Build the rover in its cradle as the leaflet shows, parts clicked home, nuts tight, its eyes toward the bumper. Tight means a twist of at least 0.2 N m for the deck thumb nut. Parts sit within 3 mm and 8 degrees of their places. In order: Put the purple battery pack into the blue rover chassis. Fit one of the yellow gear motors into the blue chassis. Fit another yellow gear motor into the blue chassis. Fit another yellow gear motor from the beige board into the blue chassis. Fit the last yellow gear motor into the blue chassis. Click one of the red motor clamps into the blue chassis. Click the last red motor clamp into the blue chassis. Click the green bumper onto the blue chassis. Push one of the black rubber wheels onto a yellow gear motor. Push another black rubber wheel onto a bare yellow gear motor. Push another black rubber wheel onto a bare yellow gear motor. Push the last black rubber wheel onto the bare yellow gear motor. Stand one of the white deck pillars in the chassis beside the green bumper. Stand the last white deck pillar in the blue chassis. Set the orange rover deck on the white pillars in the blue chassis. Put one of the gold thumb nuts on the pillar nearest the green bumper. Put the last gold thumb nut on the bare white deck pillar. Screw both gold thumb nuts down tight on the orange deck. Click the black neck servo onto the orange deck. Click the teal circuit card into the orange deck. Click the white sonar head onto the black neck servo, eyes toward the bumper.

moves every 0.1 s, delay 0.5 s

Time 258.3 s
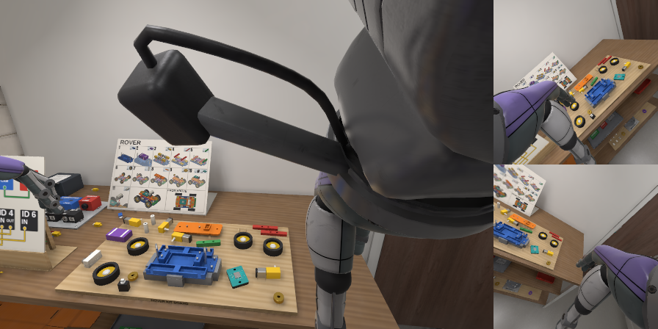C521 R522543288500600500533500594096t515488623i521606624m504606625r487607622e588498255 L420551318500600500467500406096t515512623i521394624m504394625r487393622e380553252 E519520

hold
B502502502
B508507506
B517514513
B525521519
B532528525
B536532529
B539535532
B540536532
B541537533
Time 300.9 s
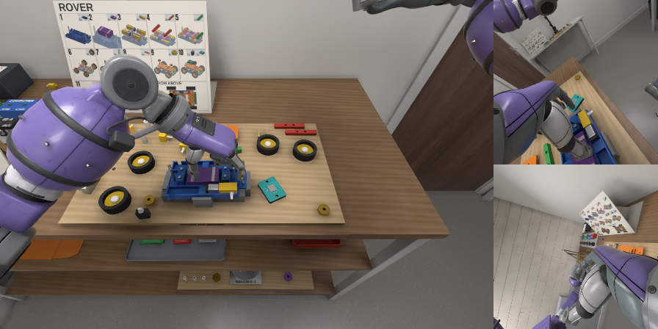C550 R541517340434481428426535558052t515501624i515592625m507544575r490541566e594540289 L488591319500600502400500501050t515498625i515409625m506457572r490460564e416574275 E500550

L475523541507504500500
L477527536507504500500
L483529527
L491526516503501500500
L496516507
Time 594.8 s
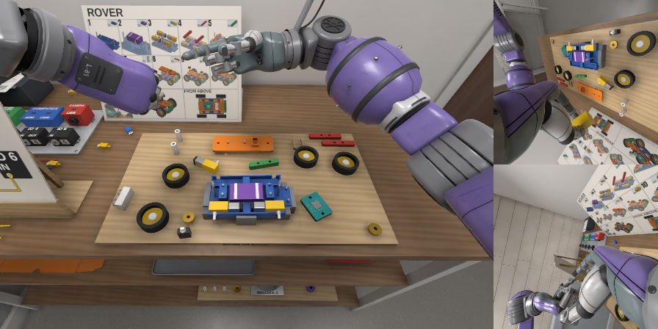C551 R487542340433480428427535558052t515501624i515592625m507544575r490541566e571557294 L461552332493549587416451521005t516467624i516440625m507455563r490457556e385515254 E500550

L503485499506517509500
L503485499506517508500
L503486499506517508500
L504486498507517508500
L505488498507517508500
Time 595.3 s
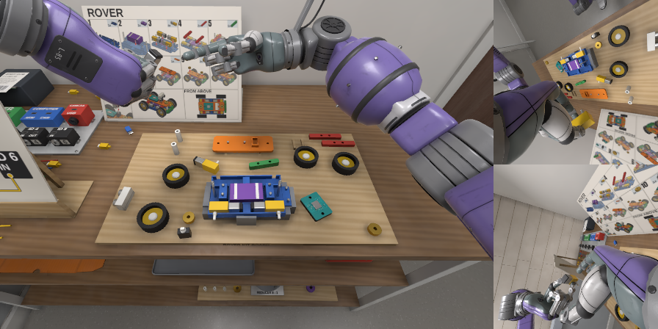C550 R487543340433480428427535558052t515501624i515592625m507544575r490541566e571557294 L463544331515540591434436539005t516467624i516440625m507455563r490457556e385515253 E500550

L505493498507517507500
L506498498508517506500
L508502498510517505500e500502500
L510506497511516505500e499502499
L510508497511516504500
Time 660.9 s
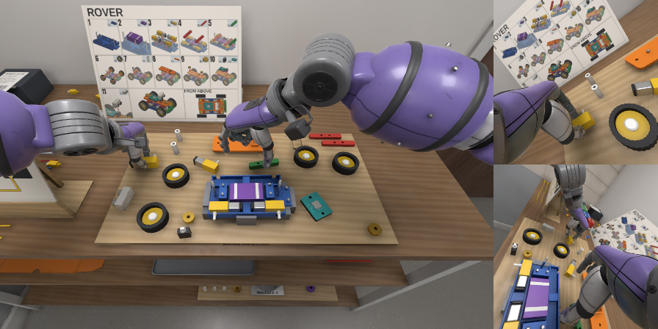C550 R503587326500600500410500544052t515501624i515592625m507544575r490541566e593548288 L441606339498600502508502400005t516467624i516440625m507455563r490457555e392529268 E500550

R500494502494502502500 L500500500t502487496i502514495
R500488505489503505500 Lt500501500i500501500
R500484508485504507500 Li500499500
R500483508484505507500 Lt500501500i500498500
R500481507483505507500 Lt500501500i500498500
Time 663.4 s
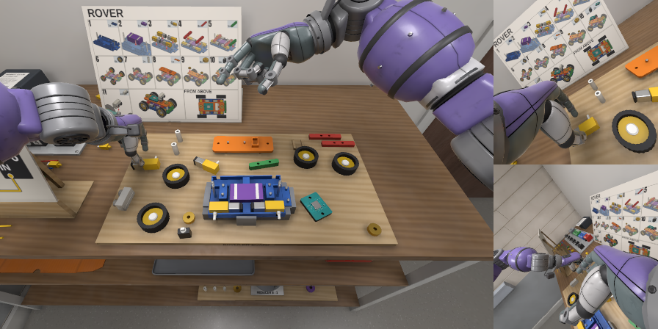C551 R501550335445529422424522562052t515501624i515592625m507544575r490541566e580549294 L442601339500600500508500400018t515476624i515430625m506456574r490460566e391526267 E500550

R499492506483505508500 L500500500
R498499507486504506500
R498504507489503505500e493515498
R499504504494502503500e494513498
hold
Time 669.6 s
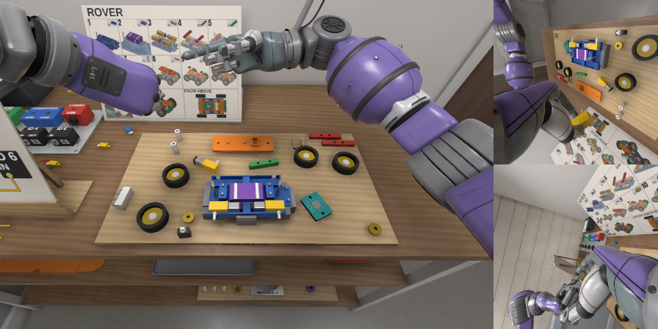C550 R487542340433480428427535558052t515501624i515592625m507544575r490541566e571557294 L460554332488552584412456515004t516465624i516438625m507455563r490456555e386514255 E500550

L503485498506517508500
L503485498506517509500
L503485499506517509500
L504486499506517508500
L504487499507517508500
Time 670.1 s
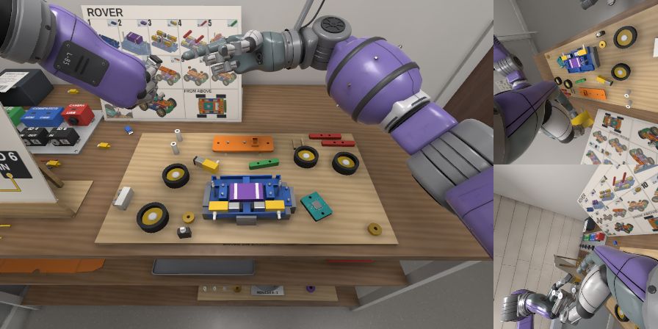C550 R487542340433480428427535558052t515501624i515592625m507544575r490541566e571557294 L463546331508542590427440534004t516465624i516438625m507455563r490456555e385514253 E500550

L504489499507517508500
L505492498508517507500
L507497498508517506500
L508502497509517506500
L509506497510516505500
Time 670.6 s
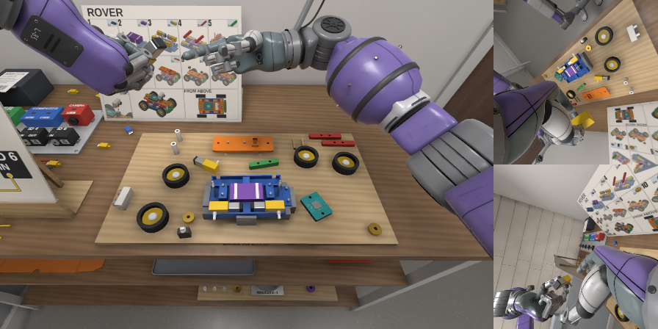C551 R487542340433480428427535558052t515501624i515592625m507544575r490541566e571557294 L465538330530535589450427546004t516465624i516438625m507455563r490456555e386513254 E500550

L510508497511516504500
L511509498510515503500
L513509505507511502500
L515507511503506501500
L510504509
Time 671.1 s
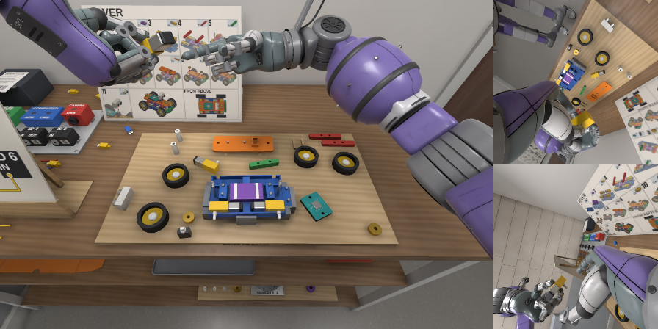C551 R487542340433480428427535558052t515501624i515592625m507544575r490541566e571557294 L470536328553527581474415546004t516465624i516438625m507455563r490456555e386515255 E500550

hold
L500500500
L500500500501500500500
hold
L500500500
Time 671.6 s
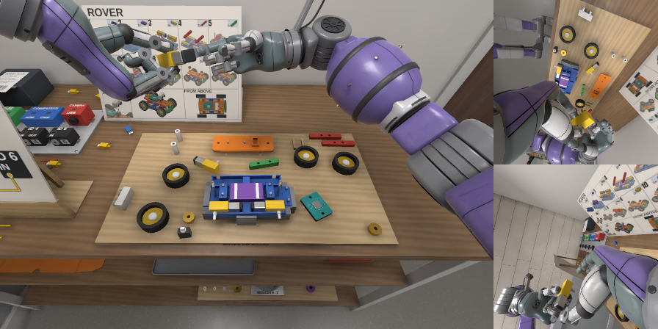C551 R487542340433480428427535558052t515501624i515592625m507544575r490541566e571557294 L477540330567520572486409539004t516465624i516438625m507455563r490456555e388516259 E500550

hold
R504496497505498497500
R507492494511497495500
R509494493515496493500
R508500493516495493500
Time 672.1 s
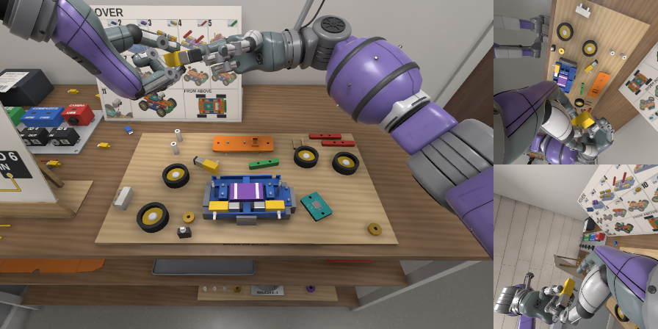C551 R487542340433480428427535558052t515501624i515592625m507544575r490541566e571557294 L477540331567520572486408538004t516465624i516438625m507455563r490456555e387516259 E500550

R507506495517494492500
R505511496518495492500 L500499501499499500500
R504513496517495492500e504490501 L499495506495496499500
R504515496517495492500e505491501 L499491511492491498500
R503515496517495493500e505493500 L499492515489488497500
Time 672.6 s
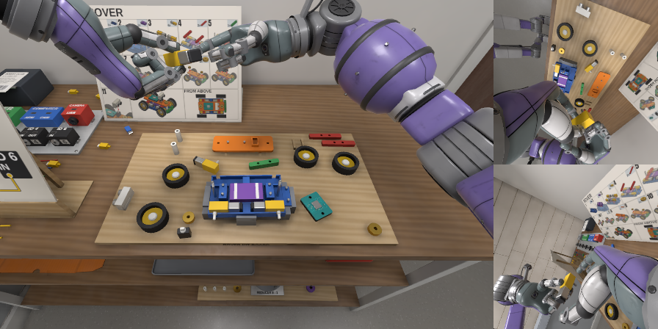C550 R491541337436500423426530561052t515501624i515592625m507544575r490541566e574553295 L477540331567520572486408538004t516465624i516438625m507455563r490456555e387516259 E500550

R503517496518495492500 L499495515488486496500
R504516496517495492500 L498503513487486496500t502475489i505527488
R504516495517495492500 L499510511487486496500
R503515495517495492500 L500516509487486496500
R503515495517495492500 L500519508487486497500
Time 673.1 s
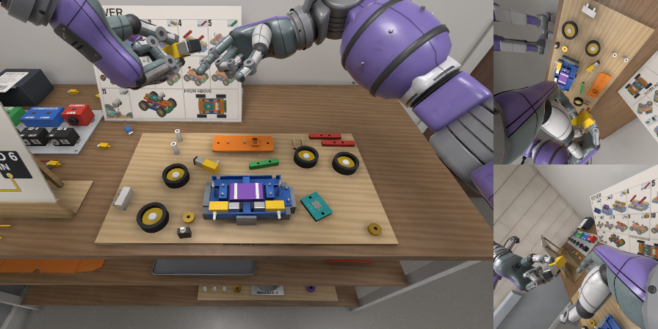C551 R493550335446533422424521562052t515501624i515592625m507544575r490541566e575548296 L476538335559526576479413545004t516465624i516438625m507455563r490456555e390513262 E500550

R503516495518495492500 L500522507487486497500e507499509
R503516495517495493500 L500521507488486496500e507498508
R503517494517495493500 L500521508487486496500
R503517494517495492500 L500521508487486496500
R503517494517495492500 L500521508487486496500
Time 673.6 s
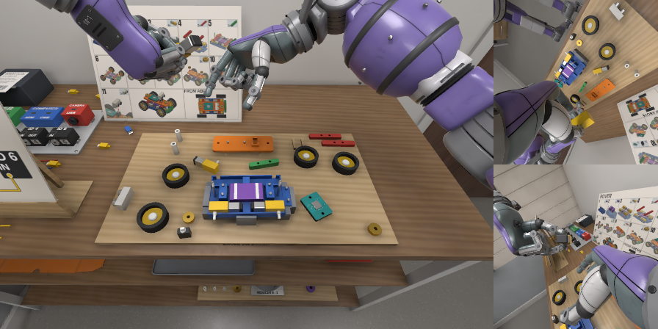C551 R496559333460562433421513560052t515501624i515592625m507544575r490541566e579547295 L475544341541541581460428557004t515465624i515438625m507455563r490456555e394512268 E500550

R503516494517495492500 L499521508487486496500
R504517493517495492500 L500522508487486496500
R504517494517495493500 L500521508488486497500
R504517493517495493500e511498495 L500521508487486497500e509502511
R505517492517495492500 L499521509487486496500e510501510
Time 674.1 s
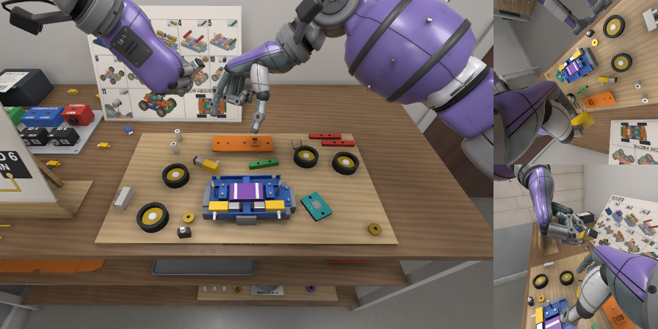C551 R498569331475585453417506556052t515501624i515592625m507544575r490541566e584547293 L475556345524558578441445559004t515465624i515438625m507455563r490456555e398513273 E500550

R505516492517495492500 L500521509488486496500e509506510
R505518492516495493500 L500522509488486496500e509508510
R504519494512496494500 L500522509487486496500
R503519496508497496500 L499522509487486496500
R501512498 L499521509487486496500
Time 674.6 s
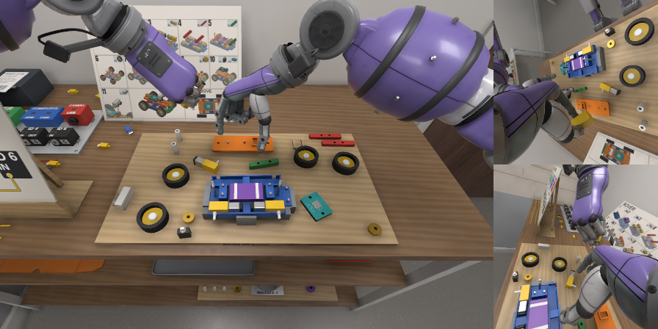C551 R500577329489597478413502550052t515501624i515592625m507544575r490541566e588547291 L474566348511573568425461554004t515465624i515438625m507455563r490456555e402515277 E500550

L499521509487486496500
L499521509487486496500
L499522510488486496500
L498522511488486497500e514510510
L498522511487486497500
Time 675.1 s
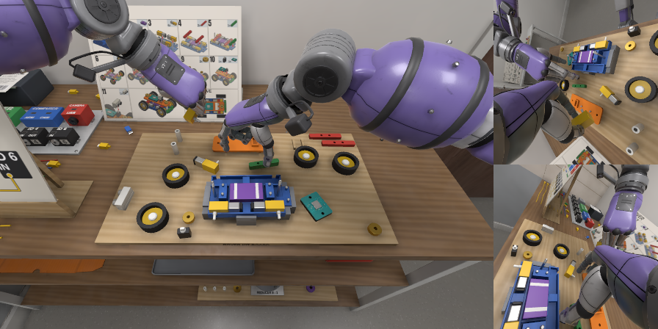C551 R503587326500600499410500544052t515501624i515592625m507544575r490541566e592548288 L473579352502586551411479540004t515465624i515438625m507455563r490456555e407519283 E500550

L498521512487486496500
L498521512488486496500
L498521513488486496500
R500500500501500500500 L498521513488487497500
L498521510490490497500
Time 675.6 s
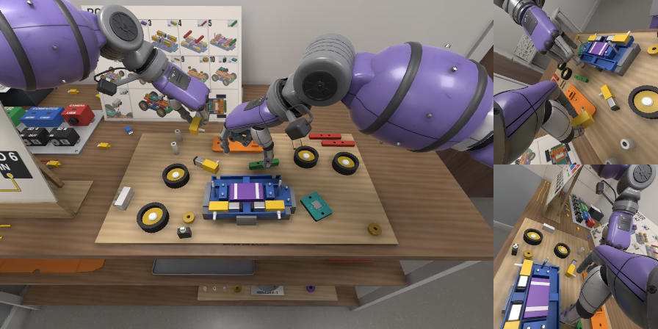C550 R503587326500600499410500544052t515501624i515592625m507544575r490541566e592549288 L472592357498596526402493516004t515465624i515438625m507455563r490456555e415527290 E500550

L499520506494493498500
L499513503
hold
Lt501475490
hold
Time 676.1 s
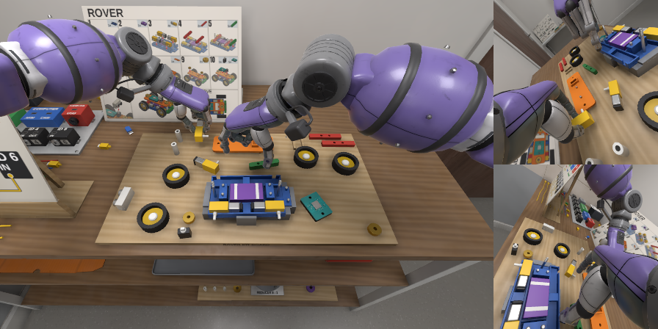C551 R503587326500600500410500544052t515501624i515592625m507544575r490541566e592549287 L471603362501600504400501494004t515465624i515438625m507455563r490456555e426537295 E500550

L500498500500499500500
L502489498500496500500
L504479496500493500500e485479497
L507476493500487500500t505475489
L508479490500482500500
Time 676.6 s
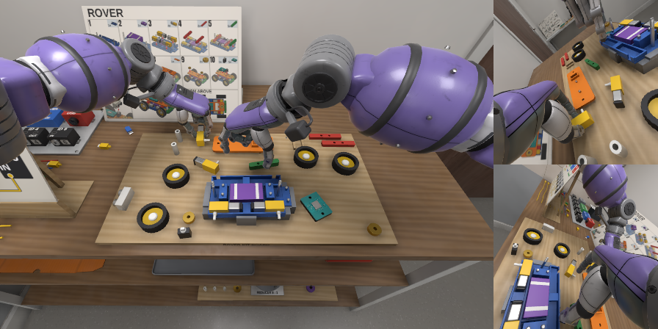C550 R503587326500600500410500544052t515501624i515592625m507544575r490541566e593549288 L471606363502600503400502491004t514465624i515438625m507455563r490456555e427539295 E500550

L506484488500481500500
L502486487500481499500
L496490486500480499500
L490492485500480499500
L485495485499480500500e484475484
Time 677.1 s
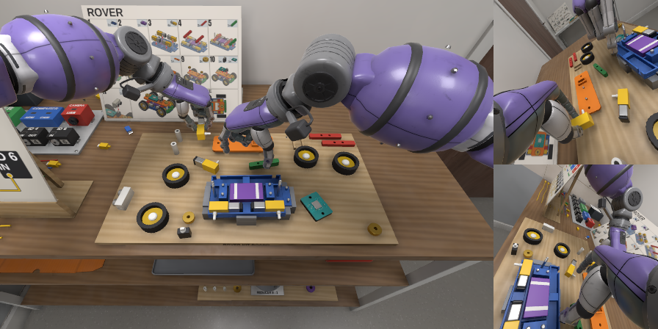C551 R503587326500600500410500544052t515501624i515592625m507544575r490541566e593549288 L473598361501600503403501477004t513466624i515438625m507455563r490456555e422532293 E500550

L482497485499480500500e484479483
L481498485500480500500e484484483
L481499484500479500500e485486483
L481499486500479500500e484492483
L482502487499480500500e481507484
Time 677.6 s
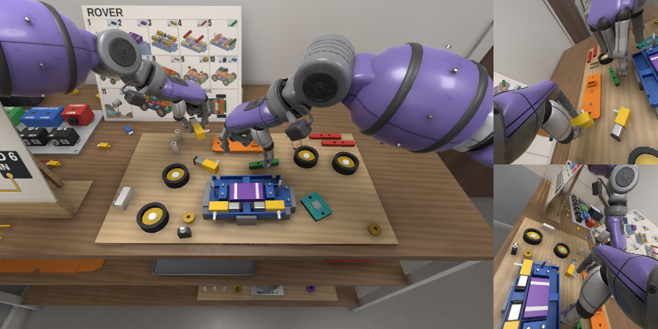C551 R503587326500600500410500544052t515501624i515592625m507544575r490541566e593549288 L471593353500600503419502442004t514466624i515438625m507455563r490456555e409516285 E500550

L481505490500480500500e480518485
L480507492500480500500e480524485
L480509493500480500500e483525487
L480511494500480500500t505475490e488519490
L479513494500480500500e492512493
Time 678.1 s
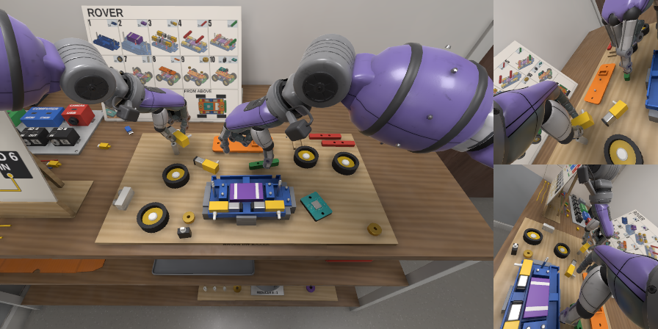C550 R503587326500600500410500544052t515501624i515592625m507544575r490541566e592549288 L461592345500600503445502417004t514466624i515438625m507455563r490456555e401512276 E500550

L479513494500480500500e495508494
L480512494500480500500
L481513495500480500500
L485515496500485500500
L490517497500490501500
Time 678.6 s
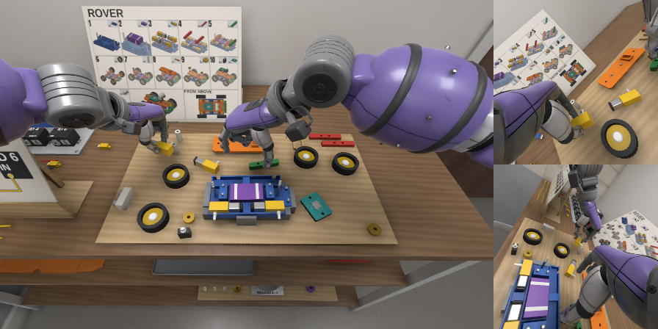C550 R503587326500600500410500544052t515501624i515592625m507544575r490541566e593549287 L450597341499600502478502402004t514466624i515438625m507455563r490456555e393522269 E500550

L495512498500495501500
hold
hold
hold
L501501500500499500500
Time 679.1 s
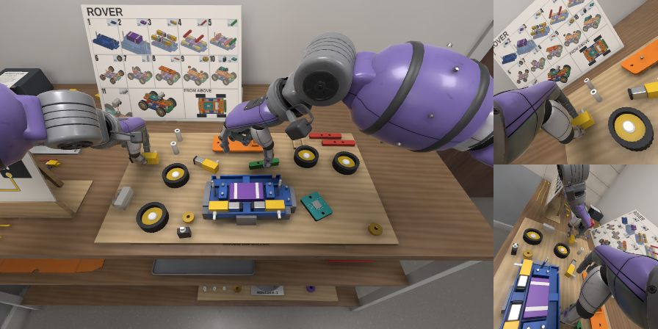C550 R503587326500600500410500544052t515501624i515592625m507544575r490541566e593549288 L442604339498600502507502400004t515466624i515438625m507455563r490456555e391526268 E500550

L501502500
L501503500499498499500
L500504501499497499500
hold
hold
hold
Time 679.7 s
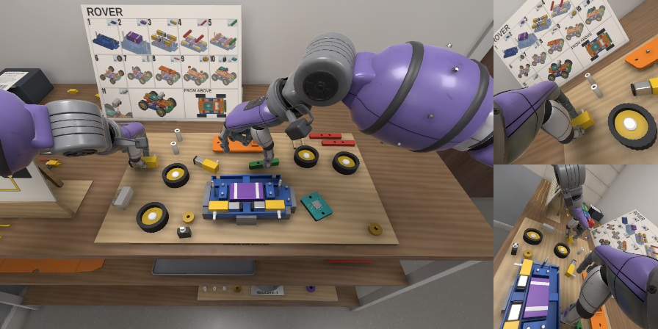C551 R503587326500600500410500544052t515501624i515592625m507544575r490541566e593549287 L442606339498600502510502400004t515466624i515438625m507455563r490456555e392527268 E500550

R500494503494502502500 Lt504480493i504520492
R500488505489503505500 Lt501493498i501507498
R500484507486504507500 Lt500501500i500499500
R500483508484505507500 Li499499500
R500482508483505507500 Lt500501500i500498500
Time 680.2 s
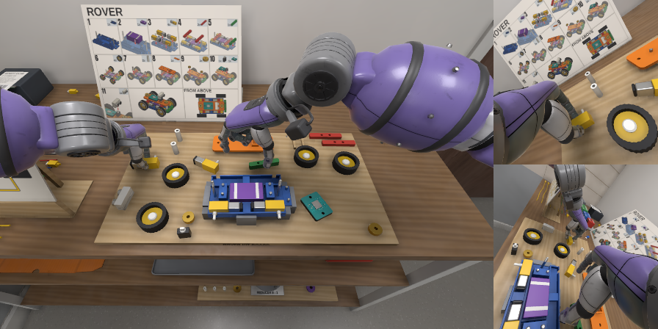C551 R503587326500600500410500544052t515501624i515592625m507544575r490541566e593549288 L442607339499600501512501401004t515466624i515438625m507455563r490456555e392528269 E500550

R500482507483505508500 L500499500t500502500i500498500
R500482506484505508500 L500498500t500506500i500496500m500500502r500501502
R500482506484505507500 L500496500t500507500i499495500m500501505r500501505
R500482506483505507500 L500494500t500505500i499497500m500502507r500501505
R500482506483505508500e493496504 L500492500499501500500i499500500m500501508r500501505
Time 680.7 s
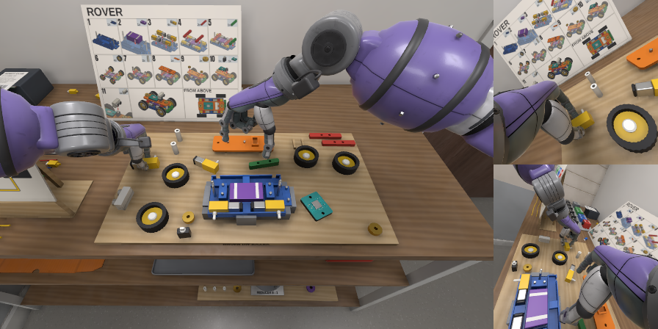C550 R502580328490597478413502549052t515501624i515592625m507544575r490541566e591548289 L442607339499600501512501401008t515468624i516436625m507455563r490456555e392528269 E500550

R501483506483505508500 L500490501499502499500i500501500r500501505
R501483506483505507500 L500489501t500501500i501500500r500501504
R500484505483505507500 L499490500i500499500m499500502r500501504
R500483505483505508500 L500492500500501500500r500501502
R501483505483505508500 L500495500
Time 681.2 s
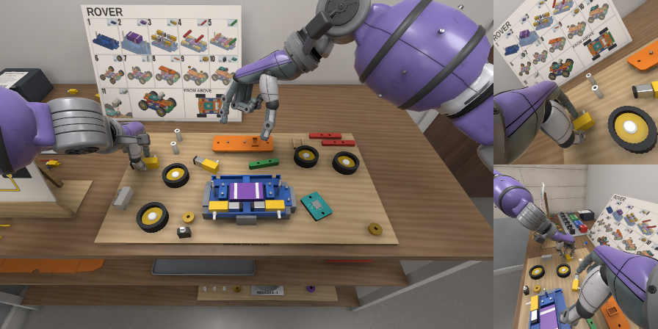C551 R502569331472582450418507556052t515501624i515592625m507544575r490541566e586547292 L442605339499600500512501401016t515475624i515431625m507457570r490458561e392527269 E500550

R500484505483505507500
R500483505483505507500
R500484504484505508500
R501484504483505508500
R501485504483504508500
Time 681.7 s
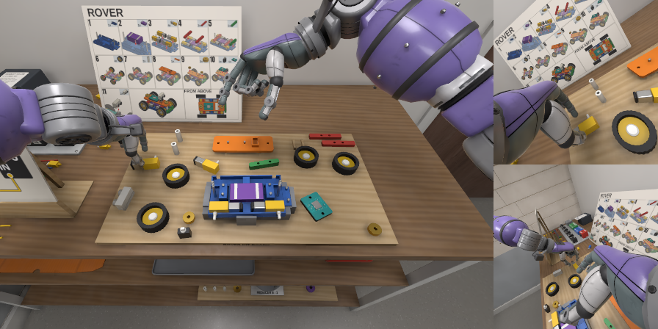C550 R502559333457558431422514560052t515501624i515592625m507544575r490541566e583547293 L442600339500600500510500400017t515475624i515430625m506457574r490459566e391525267 E500550

R500484504483505508500
R499484504483505507500e501502499
R500484504483505507500
R500485504483505508500
R500488505483505508500
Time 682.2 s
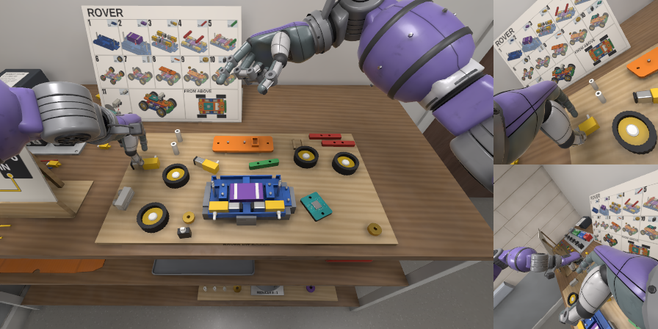C550 R501550335445529422424522562052t515501624i515592625m507544575r490541566e580549294 L442600339500600500510500400017t515475624i515430625m506457574r490460566e391525267 E500550

R499492506484505507500
R498498507486504506500
R498504507489503505500
R499504505494502503500
hold
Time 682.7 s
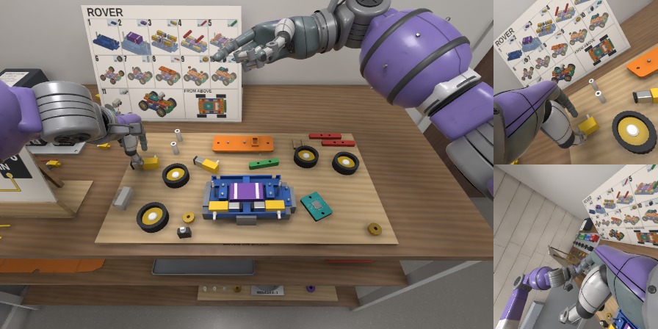C550 R501541337437500423426530560052t515501624i515592625m507544575r490541566e580551293 L442600339500600500510500400017t515475624i515430625m506457574r490460566e391525267 E500550

hold
hold
L500508501500499499500
L500515501500498499500t500498500i500502500e503502505
L500518500500498500500t500496500i500504500e504503506
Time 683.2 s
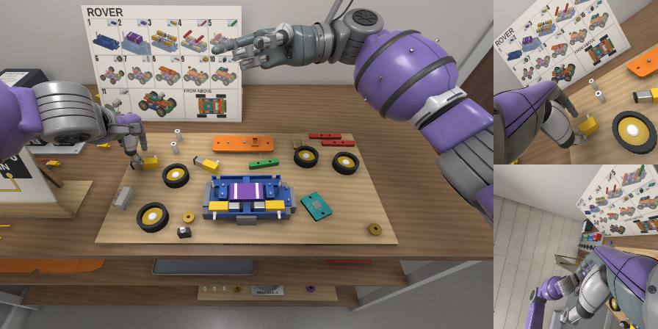C551 R500540340433480428427535558052t515501624i515592625m507544575r490541566e579555292 L442600339500600500510500400017t515475624i515430625m506457574r490460566e391525267 E500550

L500514500i500504500e503505504
L500509500t500496500i500505500e501504502
Lt500497500i500505500e501503501
Lt500497500i500505500
Lt500497500i500505500
Lt500497500i500505500
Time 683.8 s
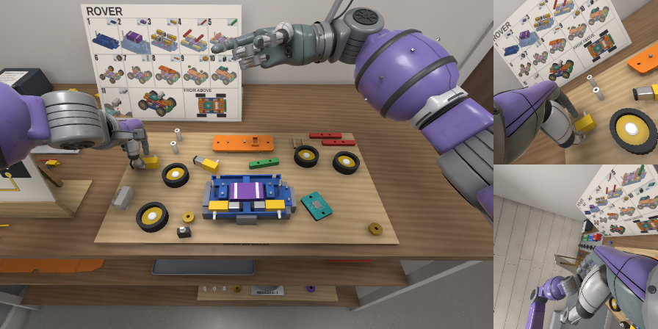C551 R500540340433480428427535558052t515501624i515592625m507544575r490541566e579555292 L442605339500600500512500401013t515473624i515432625m506457574r490460566e392526269 E500550

Lt501492498i502510497m500500499r500500499
R498500500 L500498500t502482493i503519492m500500497r500500497
R485501502 L501490499499503501500t503473489i505526487
R473503504 L503480499499507503500i505524489m500500497r500500497
R469505501 L505479499499512506500t503473489i505525489m500500497r500500497
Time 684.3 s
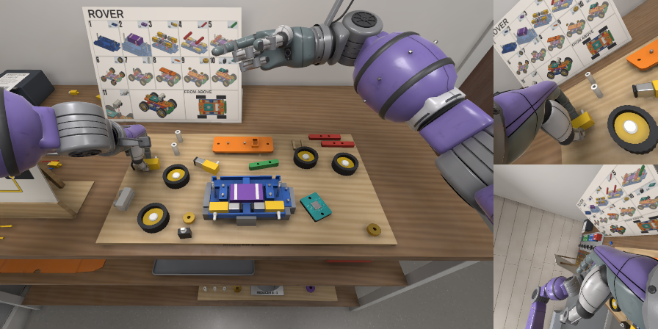C550 R500541340433480428427535558052t515501624i515592625m507544575r490541566e579556292 L442608340500600500512500401007t515469624i515438626m506457574r490460566e392528269 E500550

R475507497 L507483498499516507500m500500497
R486505497 L509486497499518508500m500500497r500500497
Re499502500 L509485497499518508500e504486502
L509485497498518508500m500500497r500499497
L509485497498518509500e503491502
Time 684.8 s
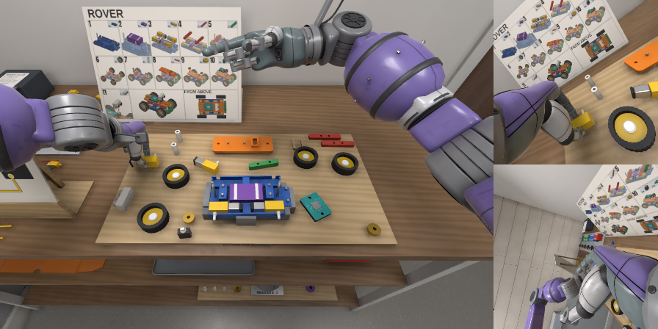C551 R493542341433480428427535558052t515501624i515592625m507544575r490541566e573556294 L442603339497600499505500400005t515468624i516441625m506457571r490459562e392525269 E500550

L508486497499518509500e500499500
L508486497500518508500m500500497r500499498e501497500
L507486497501518508500
L507486497502518509500
L507485497504517509500m500499499r499499499
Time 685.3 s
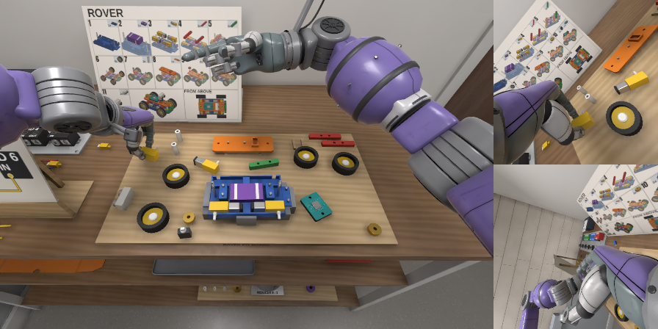C551 R487543340433480428427535558052t515501624i515592625m507544575r490541566e572557294 L446594338482598501473496404005t515468624i516440625m506456566r490459558e393519269 E500550

L506485496505517508500
L505485496505517508500
L505486496505517508500
L506486496506517508500e497501495
L506485497506517508500
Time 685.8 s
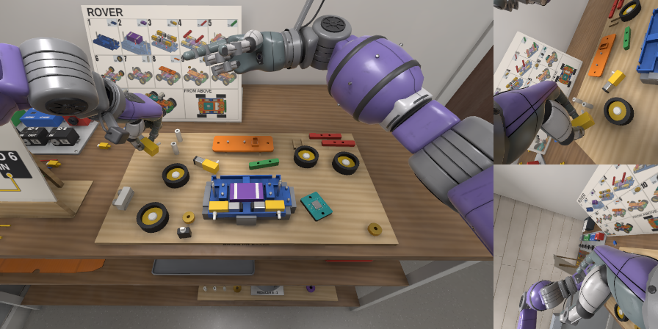C551 R487542340433480428427535558052t515501624i515592625m507544575r490541566e572556294 L450586336468594511445491417005t515468624i516440625m506456563r490458556e393516268 E500550

L505485496506518508500
L505485496506518508500
L505486496506517508500
L505486497506517509500e495503494
L505486497506517509500
